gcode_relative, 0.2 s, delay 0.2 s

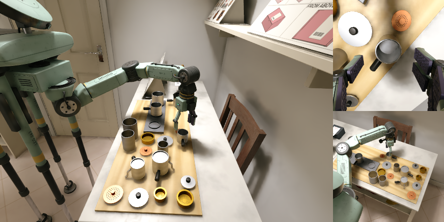R 792 53 113, -1 0 -100, 72 69 0, 84. Base. Camera 809 -614 584, -13 85 -52, 99 17 3

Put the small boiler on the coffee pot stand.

G91 G1 X0.1 Y-0.3 Z-21.7 A0.0 B0.0 C0.0 S68.6
